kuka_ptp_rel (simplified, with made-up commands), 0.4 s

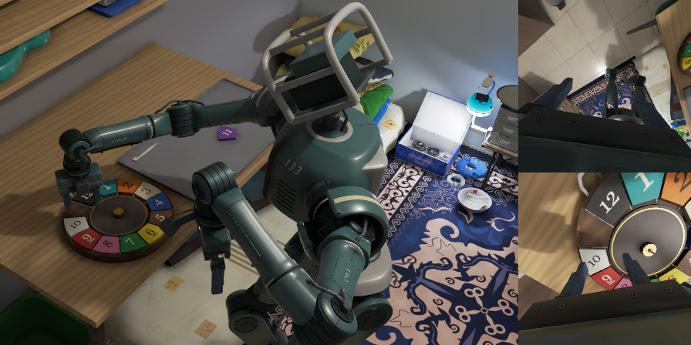R joints 61 29 -51 62 -124 97 101, 584 -263 85, 1 0 -100, -98 -20 -1, 64. L joints 122 63 -85 118 -59 111 -118, 329 259 387, 0 0 -100, 0 -100 0, 110. Torso joints 375. Base. Camera 495 1154 1412, -20 -73 -65, -98 21 6

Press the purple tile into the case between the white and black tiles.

R: PTP_REL {A1 -13.06, A2 17.94, A3 7.68, A4 23.79, A5 5.64, A6 2.31, A7 8.11}
L: PTP_REL {A1 0.03, A2 -0.03, A3 0.01, A4 -0.08, A5 0.03, A6 0.05, A7 -0.02}
